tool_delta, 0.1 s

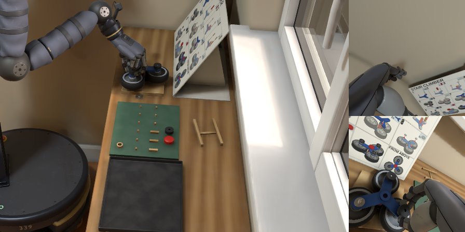R -59 975 1438, 2 100 2, 95 -1 -30, 18, tips 15 28 124, 24 61 125, 6 61 125, -10 43 56, -22 42 51. L 101 503 1655, 0 100 0, -97 0 -24, 96, tips 15 12 123, 21 -106 124, 4 -106 125, -13 -107 122, -28 -104 102. Camera 1815, 5 63 78, 100 -8 0

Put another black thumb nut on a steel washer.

R500500501500500500502t500498500i500502500m500502500r500499500l500500500 L500500500
